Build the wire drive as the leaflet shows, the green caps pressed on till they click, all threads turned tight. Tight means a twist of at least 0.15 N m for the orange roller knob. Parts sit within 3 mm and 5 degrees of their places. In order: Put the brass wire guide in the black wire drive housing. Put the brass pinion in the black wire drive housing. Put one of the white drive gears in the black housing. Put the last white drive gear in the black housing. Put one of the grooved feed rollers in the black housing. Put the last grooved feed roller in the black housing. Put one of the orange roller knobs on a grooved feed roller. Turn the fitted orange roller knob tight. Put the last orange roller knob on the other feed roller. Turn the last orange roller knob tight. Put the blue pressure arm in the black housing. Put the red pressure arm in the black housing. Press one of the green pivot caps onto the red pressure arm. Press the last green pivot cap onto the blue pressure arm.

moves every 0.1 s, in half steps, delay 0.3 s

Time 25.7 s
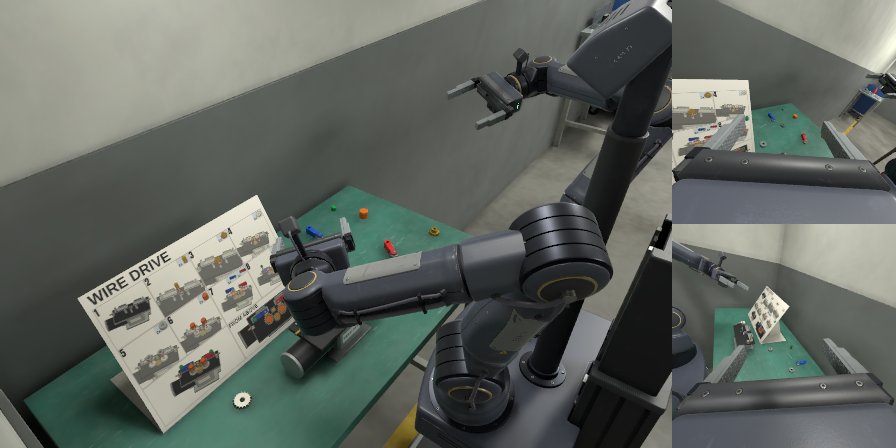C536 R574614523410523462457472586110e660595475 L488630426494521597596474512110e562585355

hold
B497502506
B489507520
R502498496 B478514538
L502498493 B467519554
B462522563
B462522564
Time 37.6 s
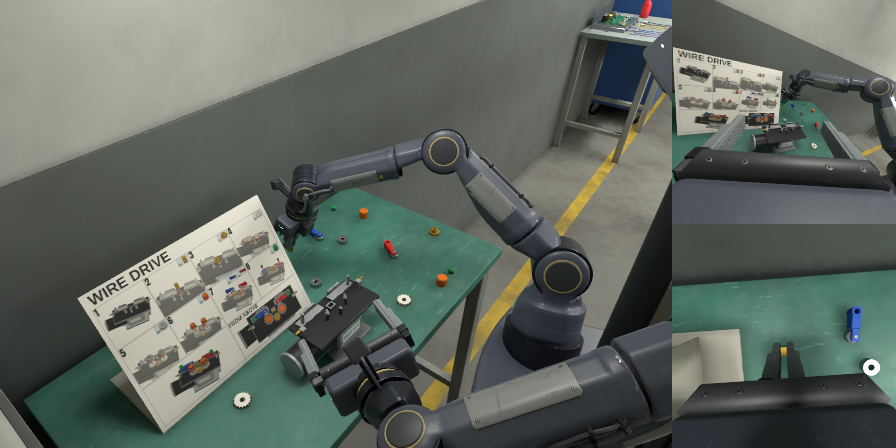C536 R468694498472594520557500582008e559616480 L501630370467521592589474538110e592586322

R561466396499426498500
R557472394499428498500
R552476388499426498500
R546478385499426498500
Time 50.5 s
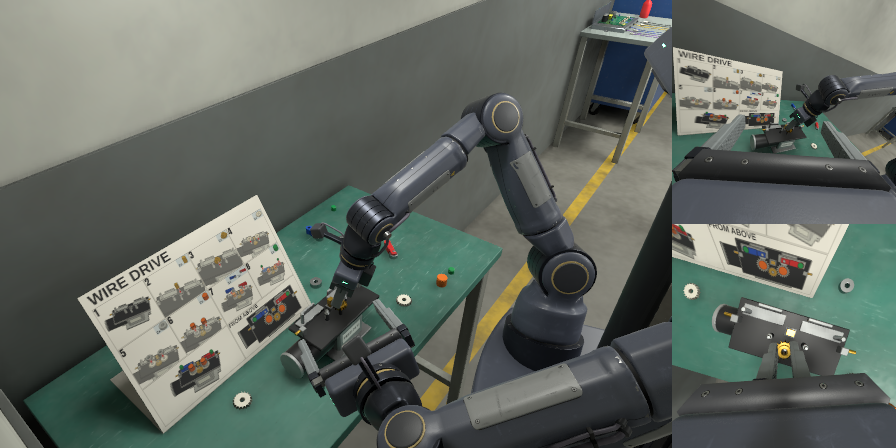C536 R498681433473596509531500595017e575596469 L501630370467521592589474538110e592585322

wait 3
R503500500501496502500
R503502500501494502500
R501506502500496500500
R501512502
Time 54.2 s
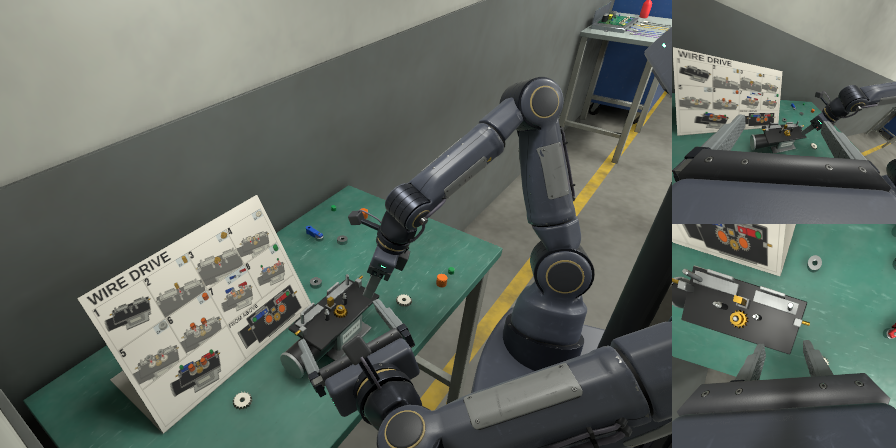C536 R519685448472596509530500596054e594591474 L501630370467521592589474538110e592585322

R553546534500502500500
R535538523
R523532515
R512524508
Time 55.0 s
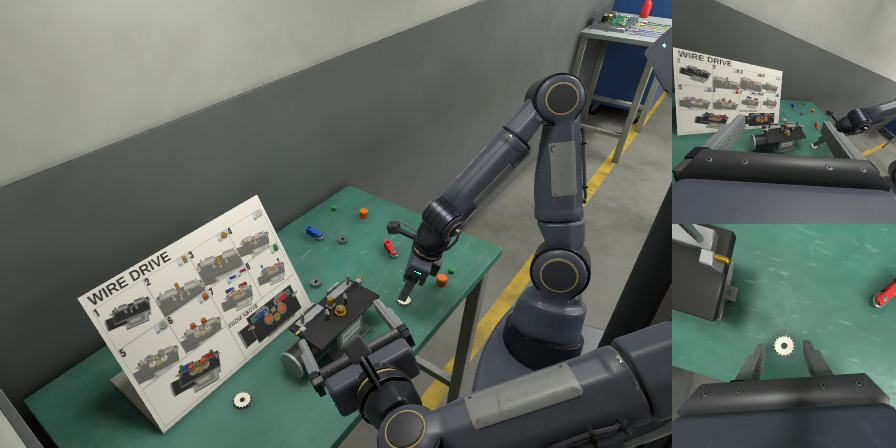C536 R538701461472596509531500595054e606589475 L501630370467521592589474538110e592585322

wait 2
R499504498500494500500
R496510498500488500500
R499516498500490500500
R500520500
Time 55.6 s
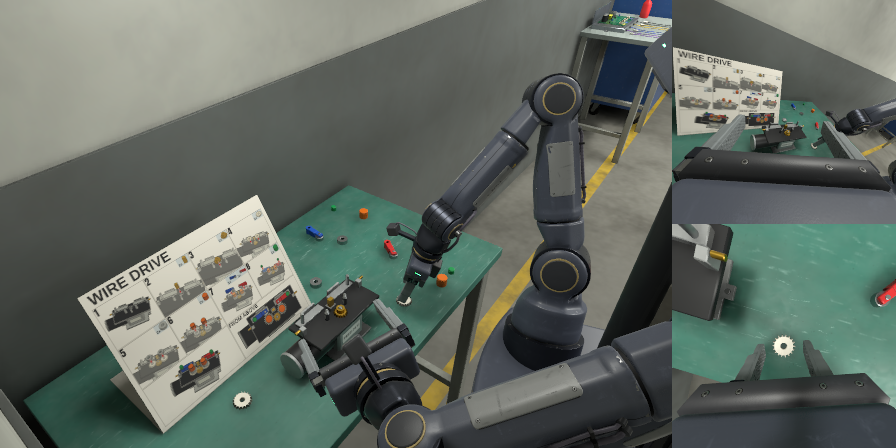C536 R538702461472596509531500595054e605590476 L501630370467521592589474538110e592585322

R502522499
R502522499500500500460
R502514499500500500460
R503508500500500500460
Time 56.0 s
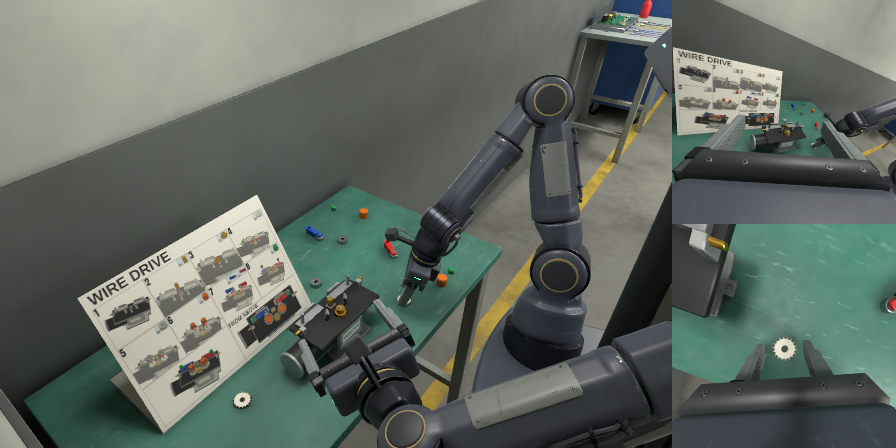C536 R537706461472596507526500597054e602591477 L501630370467521592589474538110e592585322

hold
R503500500500500500468
R500500500500500500490
R500500500500500500490
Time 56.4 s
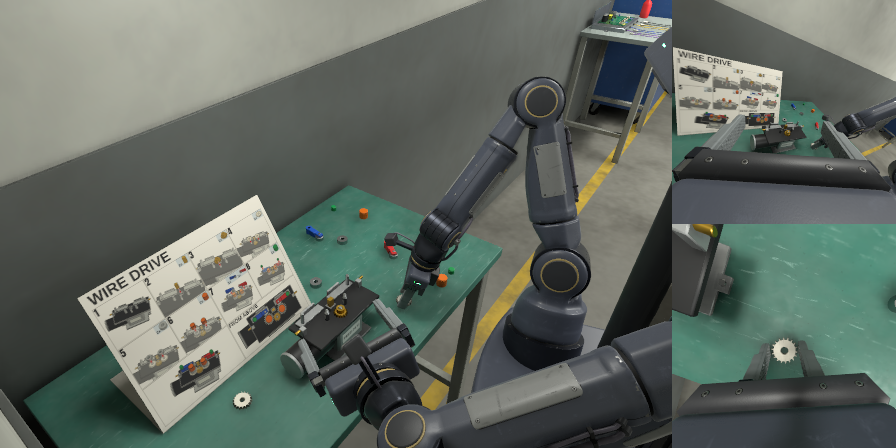C536 R537709461472596507526500597038e598592478 L501630370467521592589474538110e592585322

R500500500500500500490
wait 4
R500488500
R496472501
R480446504500498500500
R460428502500494500500
R437416491500484500500
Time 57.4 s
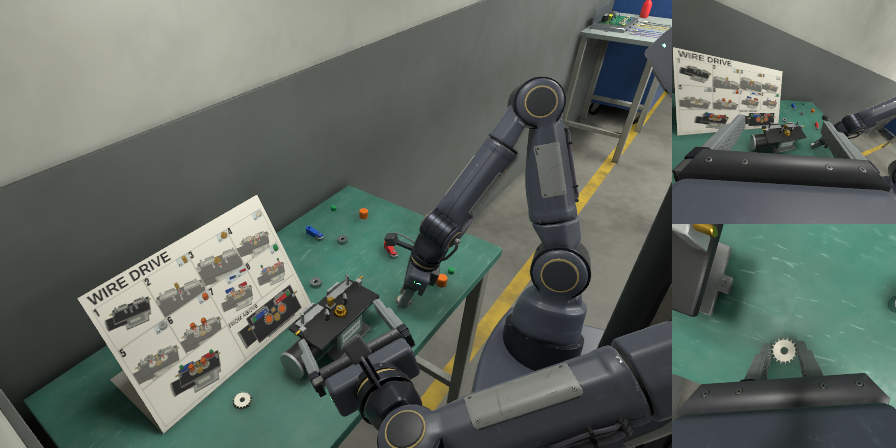C536 R537708461472596507526500597037e599592478 L501630370467521592589474538110e592585322

R424414473500470500500
R422420445500456500500
R430430421500446500500
R440444399500438503500
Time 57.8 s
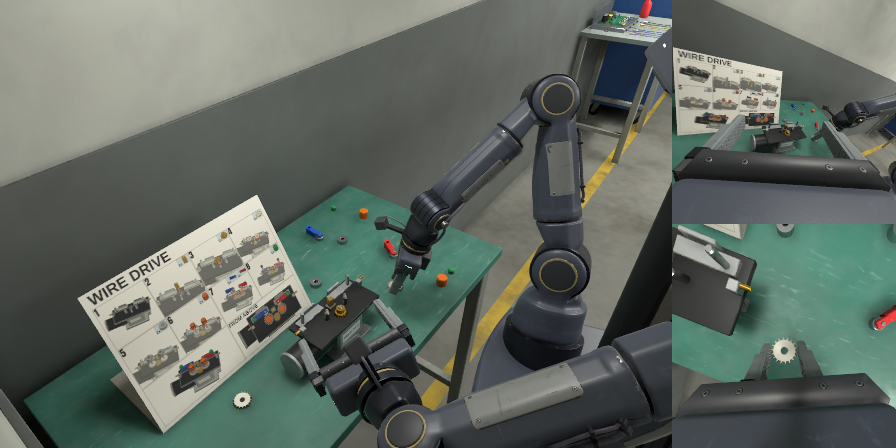C536 R532697461472596507523500597037e604590477 L501630370467521592589474538110e592585322

R444454390498432501500
R441472403500434500500
R431484419500438500500
R432498451498452501500
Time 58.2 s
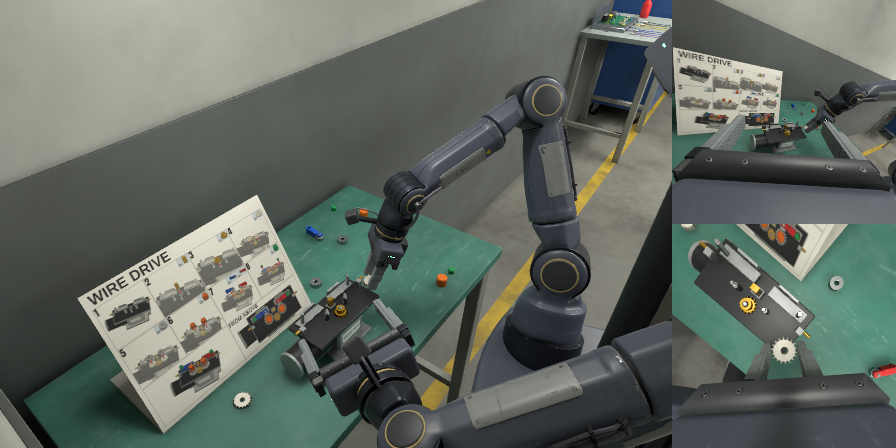C536 R515680446471596496484500599037e596592478 L501630370467521592589474538110e592585322

R437506475498466501500
R451510495500480503500
R466510500500488503500
R480512504500492500500
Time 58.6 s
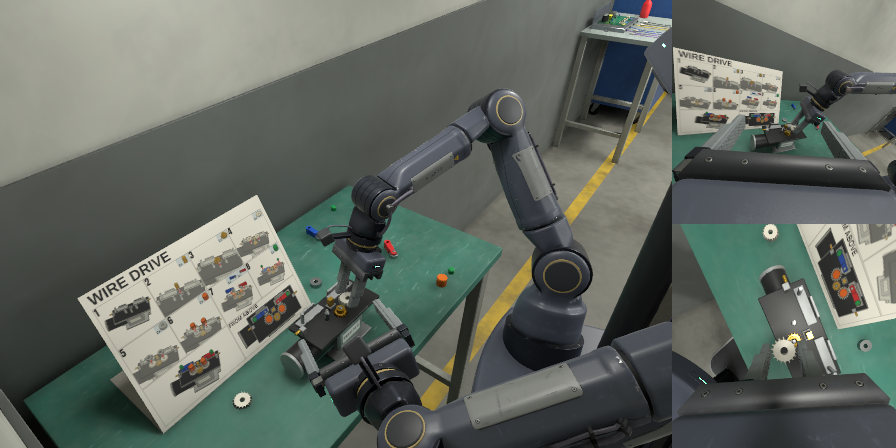C536 R503676430476596485447500585037e578600480 L501630370467521592589474538110e592585322

R488512505500496500500
hold
hold
R503500500
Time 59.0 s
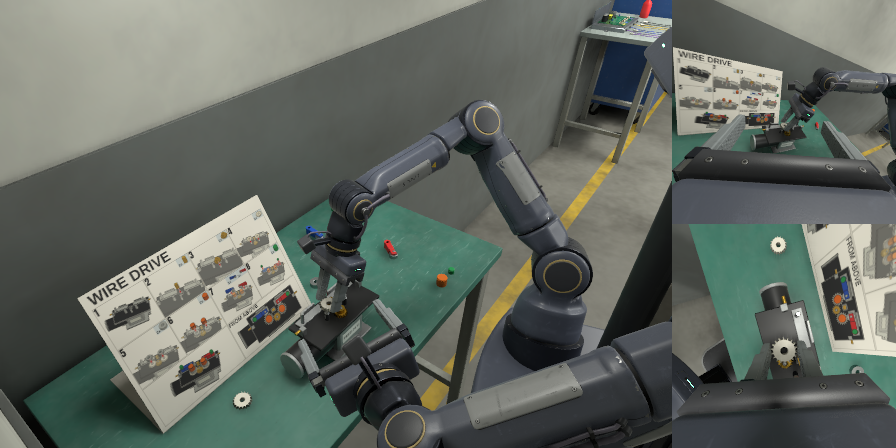C536 R493679428478596481435500576037e570606480 L501630370467521592589474538110e592585322

hold
hold
hold
hold
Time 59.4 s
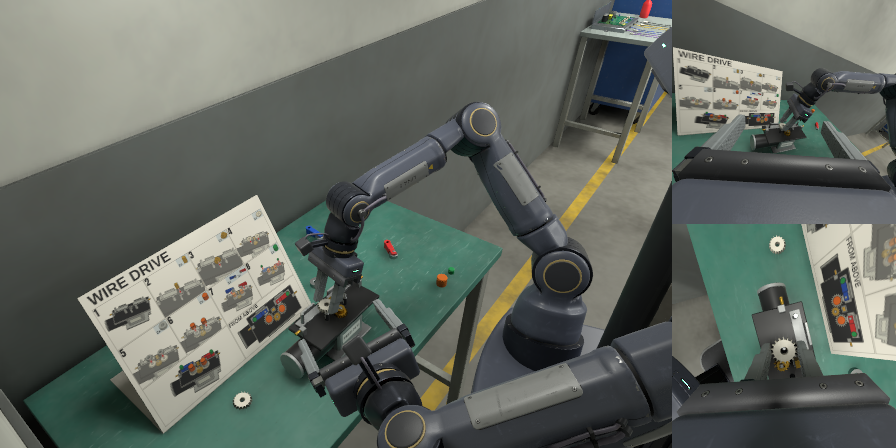C536 R492680429478596481435500576037e570606480 L501630370467521592589474538110e592585322

R502502499500498500500
R502506499
R503510500
R503514500
R503518500
R503520500
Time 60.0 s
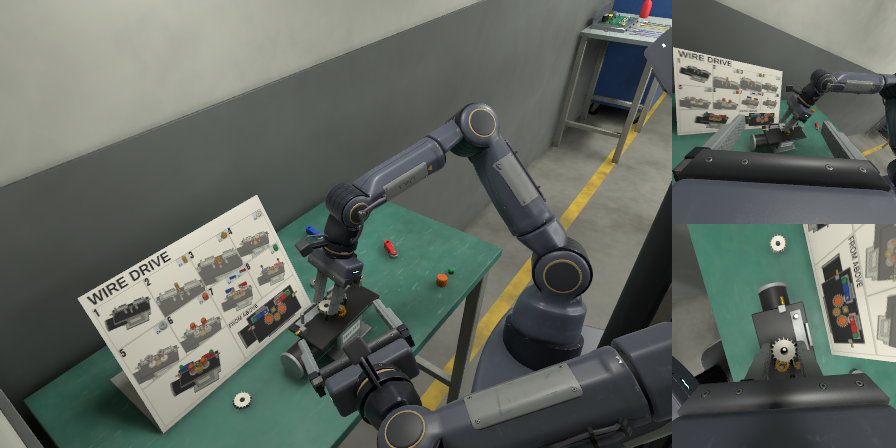C536 R492681429478596481434500575037e569607480 L501630370467521592589474538110e592585322

R503520500
R503516500
R503512500
hold
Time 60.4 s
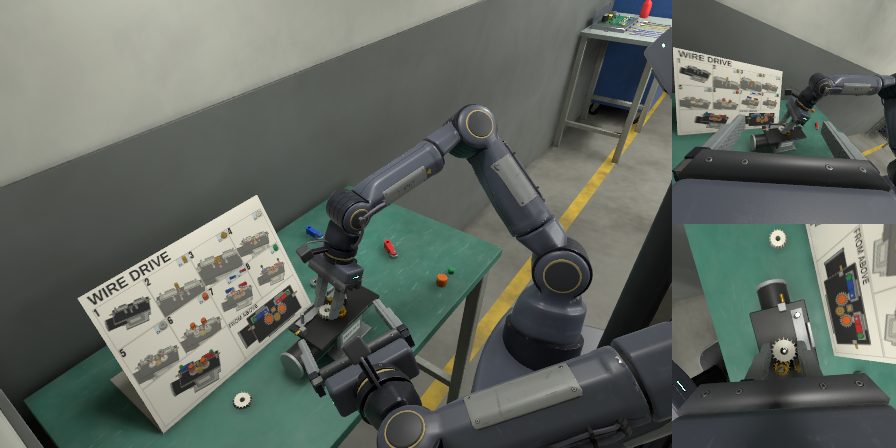C536 R492684429478596481434500575037e568608481 L501630370467521592589474538110e592585322

R500502500
hold
hold
R503498500500500500510
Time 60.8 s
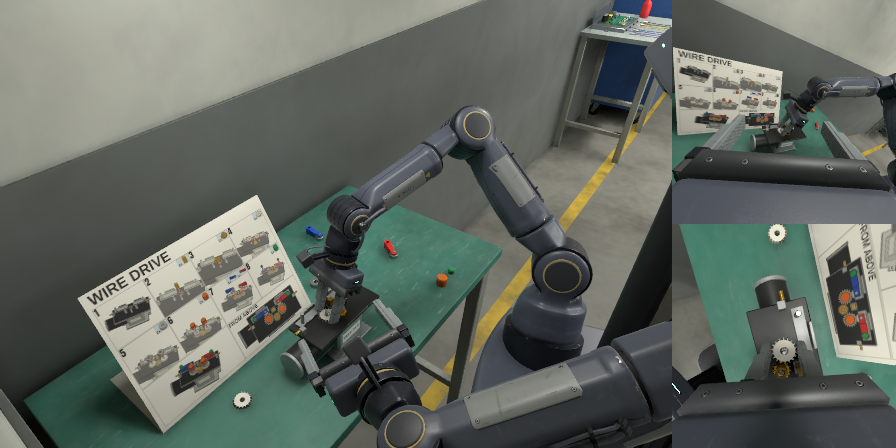C536 R492688429478596481434500575037e568609481 L501630370467521592589474538110e592585322

R503498500500500500507
hold
hold
hold
hold
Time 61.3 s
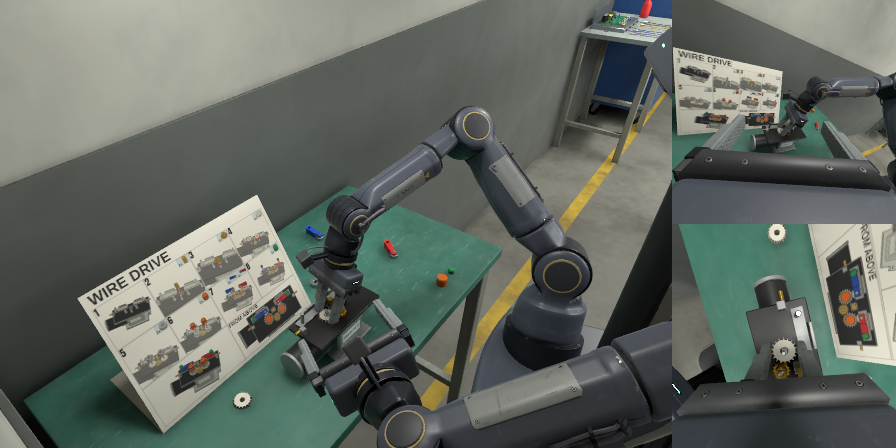C536 R492688429478596481434500575038e567609481 L501630370467521592589474538110e592585322

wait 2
R502488499
R500476497500500500510
R494462492
R480460483500504503500
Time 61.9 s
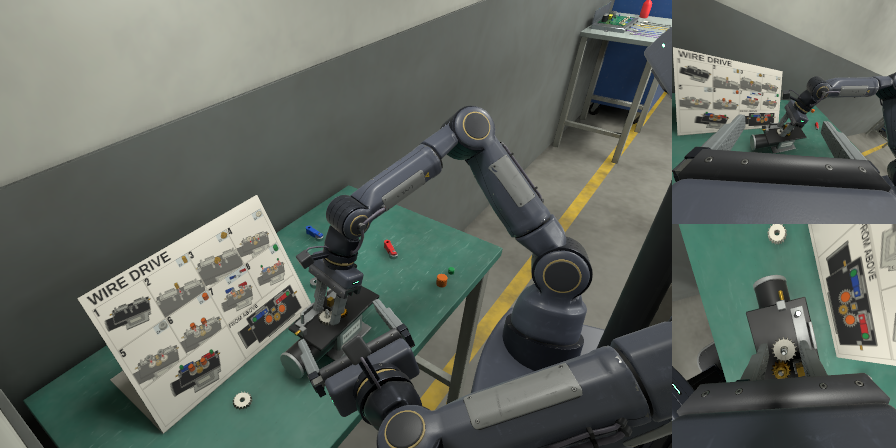C536 R492688429478596481434500575044e567609481 L501630370467521592589474538110e592585322

R459462464500510503500
R440472448498514501500
R427484436498518501500
R422496433498520504500
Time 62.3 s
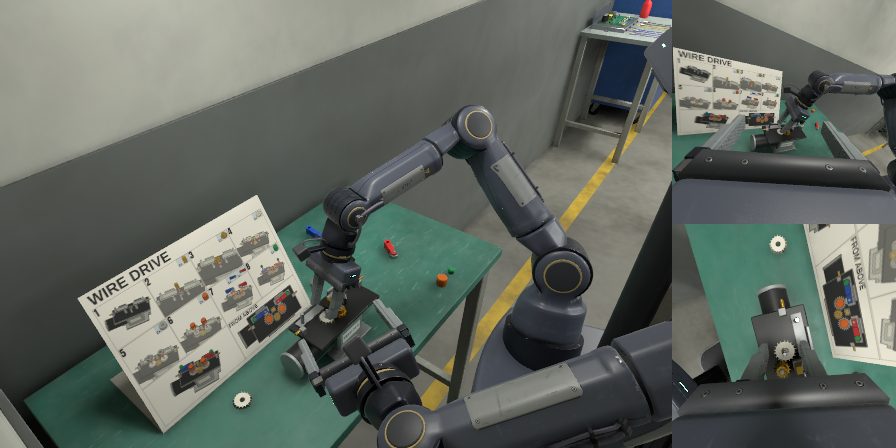C536 R491682428478596481434500575044e567608479 L501630370467521592589474538110e592585322

R420508431498520504500
R422518433498520504500
R424528436498520504500
R426538437498520504500
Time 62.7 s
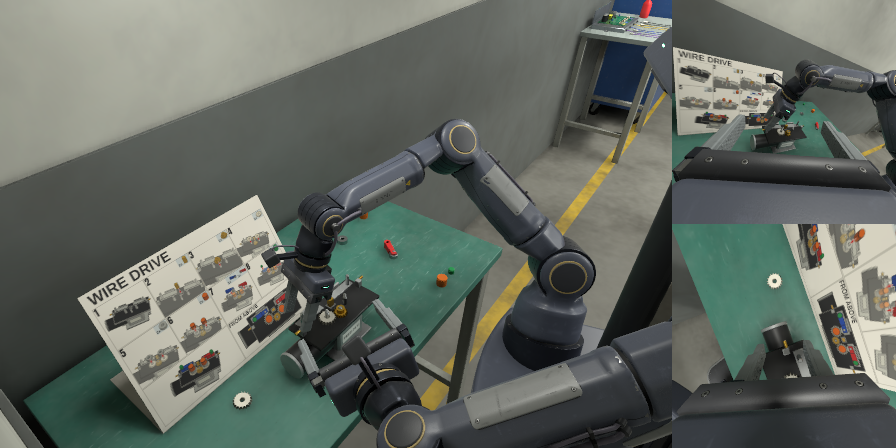C536 R476678415475595483444500583054e556611468 L501630370467521592589474538110e592585322

R432550445500518503500
R443562451500514503500
R459562467498510504500
R473554481
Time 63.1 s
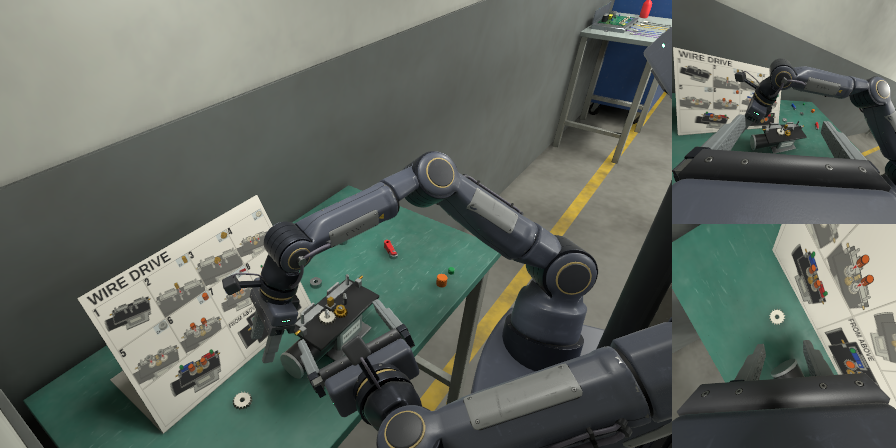C536 R462682403471595485455500589054e543621451 L501630370467521592589474538110e592585322

R487544490500502503500
R495534494
R499524498
R500516500
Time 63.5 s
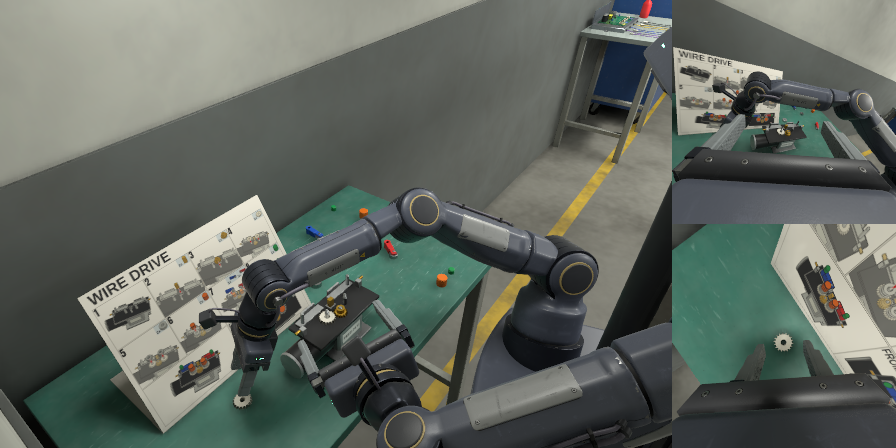C536 R450696394469594487463501593054e536633440 L501630370467521592589474538110e592585322

R501508502
hold
hold
hold
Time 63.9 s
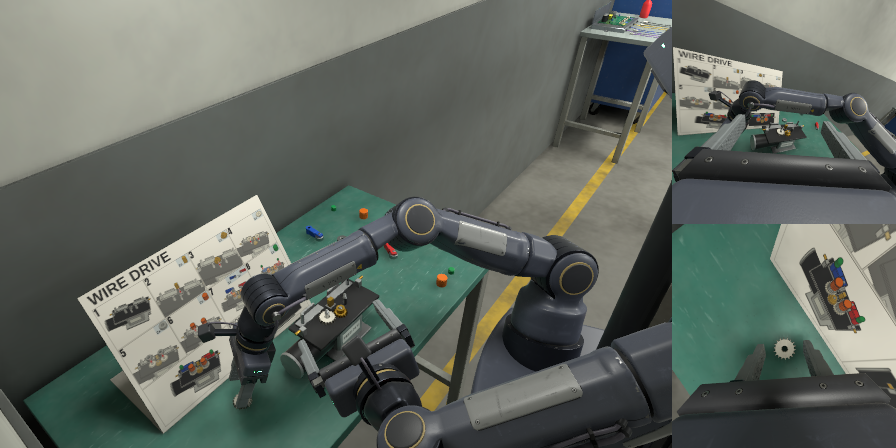C536 R449701393468594488464500593054e535636439 L501630370467521592589474538110e592585322

R503502500
R503508500
R503516500
R503518500
R503520500
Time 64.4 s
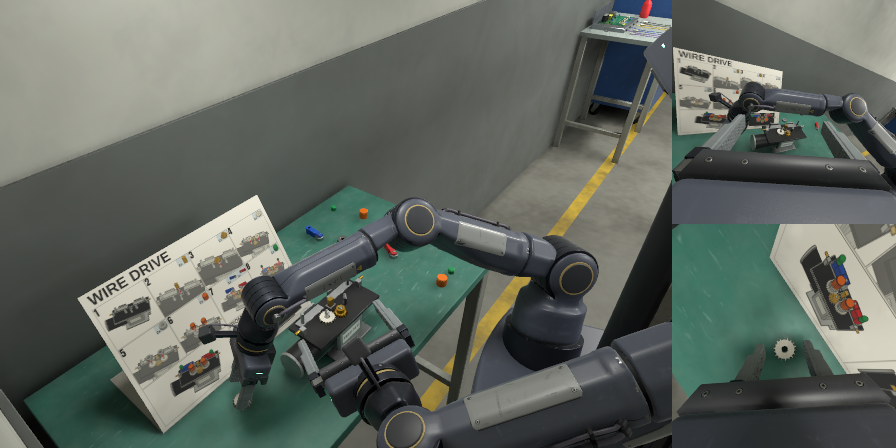C536 R449703393468594488463500593054e535636439 L501630370467521592589474538110e592585322

R501520502500500500460e498506494
R501514502500500500460
R503508500500500500460
hold
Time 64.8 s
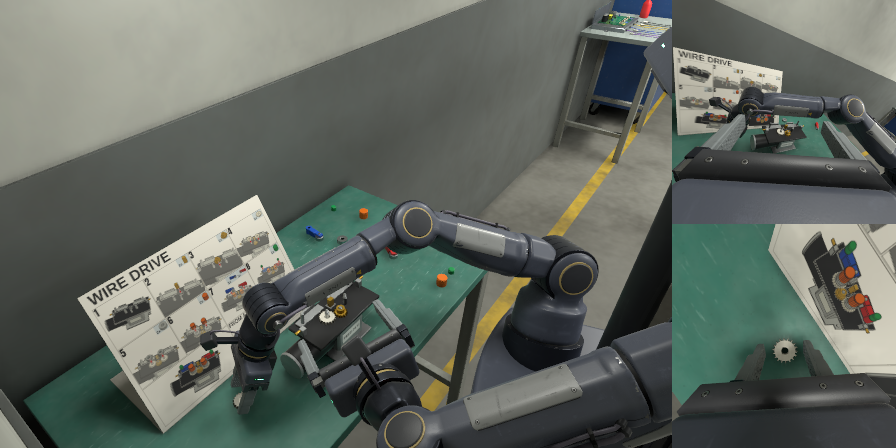C536 R449707392468594488464500593054e534638439 L501630370467521592589474538110e592585322

R503500500500500500462
R501498502500500500490
R503498500500500500490
R503498500500500500490
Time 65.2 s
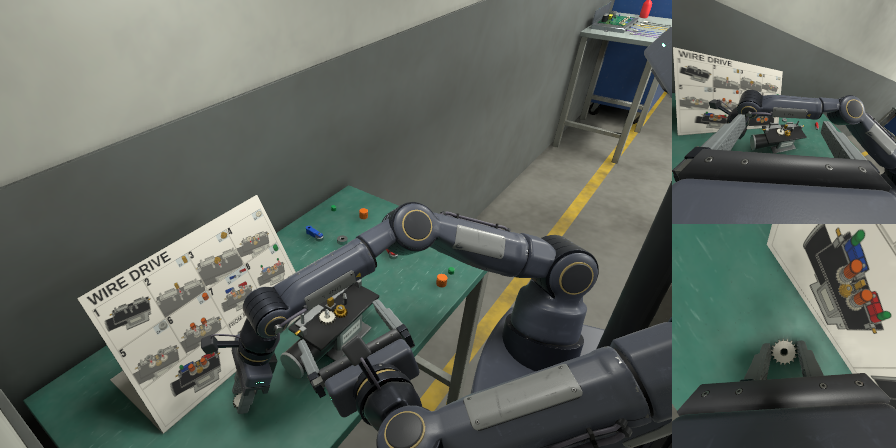C536 R449709392468594488464500593038e534638439 L501630370467521592589474538110e592585322

hold
R501498502
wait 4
R504486502
R505468503
R513442510
R525422520500498500500
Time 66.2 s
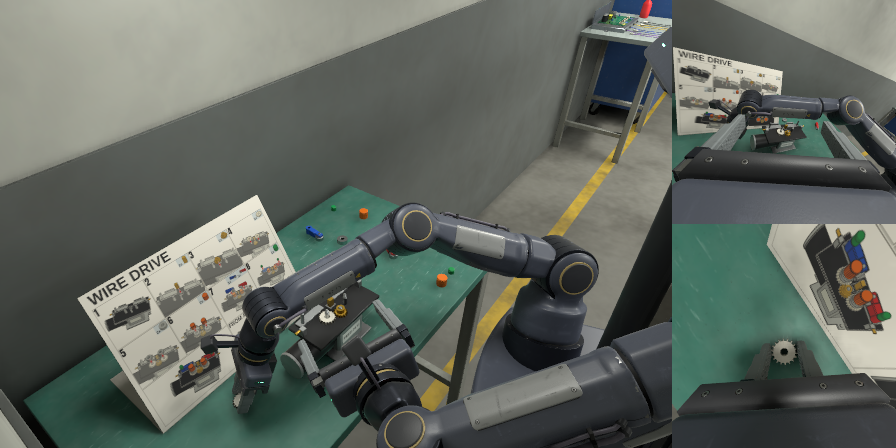C536 R449709392469594488464500593037e534639438 L501630370467521592589474538110e592585322

R542412537498494501500
R557416551500490500500
R569428562500488500500
R575438567499486498500
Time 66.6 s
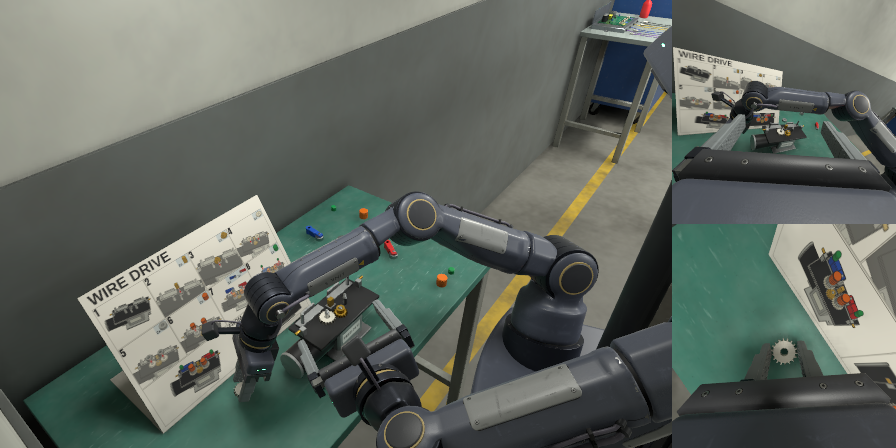C536 R451699394468594488463500593037e537632442 L501630370467521592589474538110e592585322

R579452572499486498500
R582460575502484499500e573448577
R587468578502484499500e579452574
R587476578500484497500e581460570
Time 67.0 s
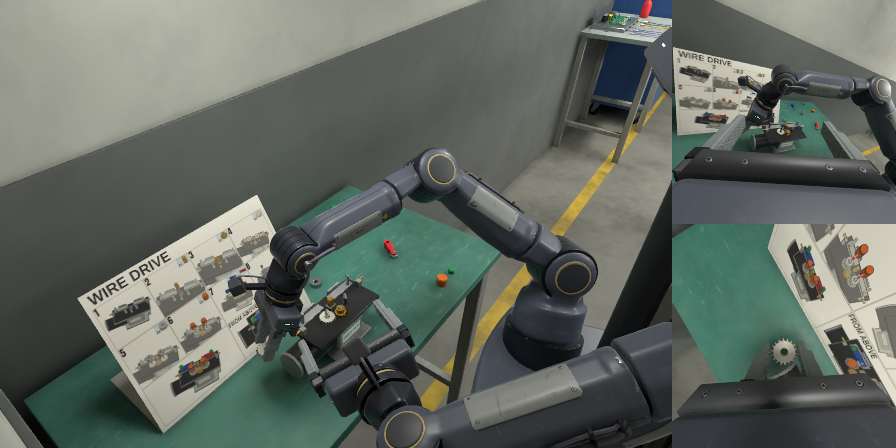C536 R464684406469594485456500590037e547617458 L501630370467521592589474538110e592585322

R587484578499484498500e585468569
R586492576499484498500
R578500567500486500500
R564508556500490500500
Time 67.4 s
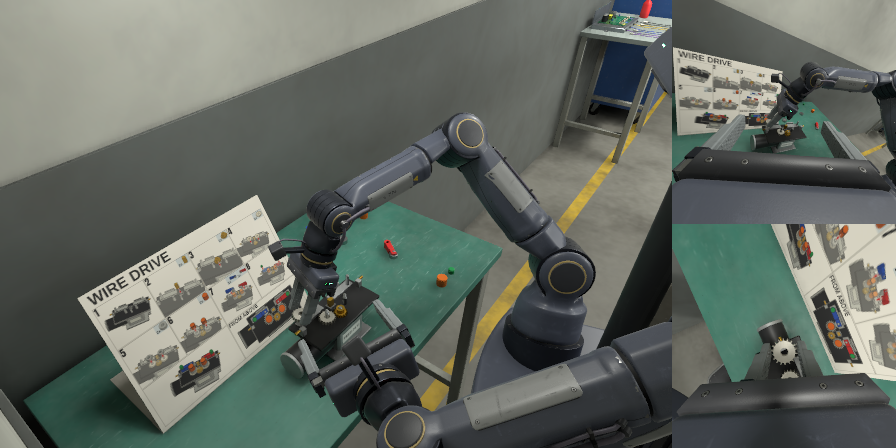C536 R481677422471594482446500584037e563607474 L501630370467521592589474538110e592585322

R548514541502492499500
R533516530
R519516516499498498500
R511512509
